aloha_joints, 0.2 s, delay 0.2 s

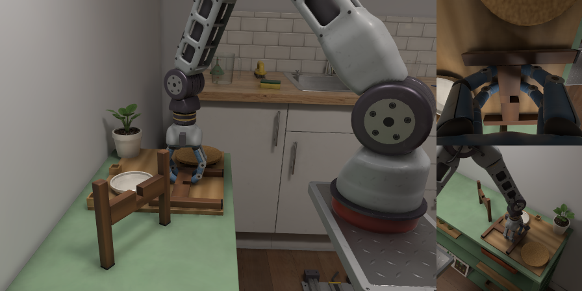R joints 32 36 120 0 24 149, 682 -250 31, 0 0 -100, -100 2 0, 33, tips 19 -24 146, 18 24 146, -18 25 146, -18 -24 146. Torso joints 408. Camera 599 613 451, 0 -93 -36, -100 -1 3
[0.560, 0.624, 2.093, 0.001, 0.425, 2.600, 0.26, 0.019, -0.024, 0.146, 0.018, 0.024, 0.146, -0.018, 0.025, 0.146, -0.018, -0.024, 0.146, 0.408]

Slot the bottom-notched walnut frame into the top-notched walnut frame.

[0.582, 0.504, 2.091, 0.094, 0.544, 2.451, 0.14, 0.018, 0.010, 0.128, 0.018, -0.025, 0.116, -0.018, -0.024, 0.116, -0.018, 0.023, 0.118, 0.408]
